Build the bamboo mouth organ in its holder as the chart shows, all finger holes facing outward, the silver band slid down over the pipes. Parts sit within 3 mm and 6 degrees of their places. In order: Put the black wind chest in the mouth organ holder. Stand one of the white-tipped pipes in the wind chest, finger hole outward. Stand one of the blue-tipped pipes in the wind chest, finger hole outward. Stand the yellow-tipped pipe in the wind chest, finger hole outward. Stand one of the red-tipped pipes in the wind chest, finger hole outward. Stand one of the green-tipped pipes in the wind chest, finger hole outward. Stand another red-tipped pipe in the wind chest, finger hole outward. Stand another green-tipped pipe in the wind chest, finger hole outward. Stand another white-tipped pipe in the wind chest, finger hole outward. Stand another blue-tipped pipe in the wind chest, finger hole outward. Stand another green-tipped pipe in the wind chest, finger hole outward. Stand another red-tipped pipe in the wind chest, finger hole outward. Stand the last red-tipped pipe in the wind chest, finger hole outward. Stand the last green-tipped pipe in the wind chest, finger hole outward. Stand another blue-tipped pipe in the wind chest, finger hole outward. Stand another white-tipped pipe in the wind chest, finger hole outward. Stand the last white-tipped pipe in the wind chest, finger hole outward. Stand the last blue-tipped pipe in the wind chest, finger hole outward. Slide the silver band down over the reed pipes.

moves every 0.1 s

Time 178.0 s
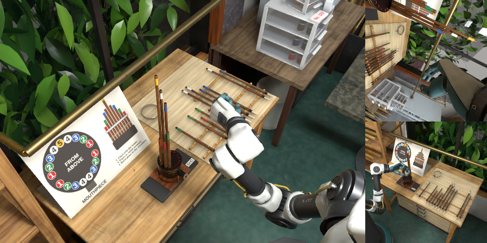C550 R536691430545531584411505546014t515532624i523561625m507561626r490540566l478539559e574737367

B488487500
B493492500
B499496500
B506493500
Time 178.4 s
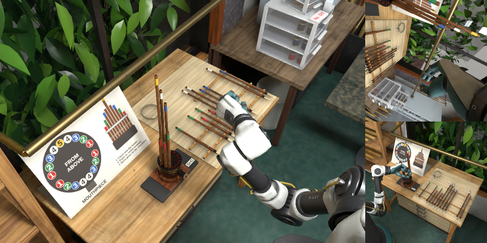C550 R541690432545531584411505546014t515532624i523561625m507561626r490540566l478539559e579737370

B515484500
B524473500
B532464500
B537458501
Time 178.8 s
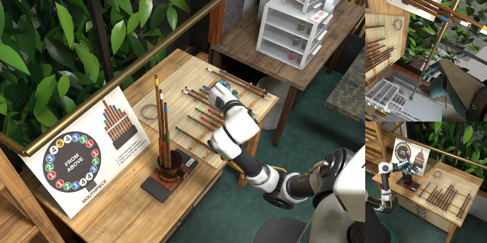C550 R535691448545531584411505546014t515532624i523561625m507561626r490540566l478539559e575736384

B540454501
B540454500
B539456500
B536459501
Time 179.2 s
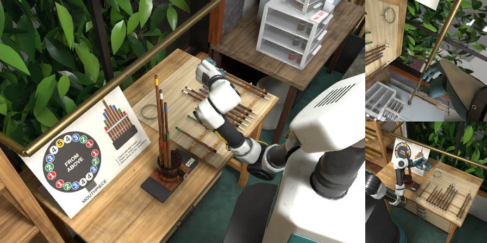C550 R526691473545531584411505546014t515532624i523561625m507561626r490540566l478539559e566737408

B530466501
B522475500
B514485500
hold
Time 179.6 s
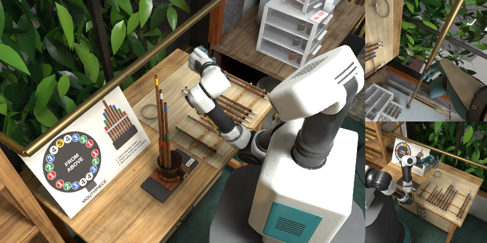C550 R521691486545531584411505545014t515532624i523561625m507561626r490540566l478539559e560737422

hold
hold
hold
hold
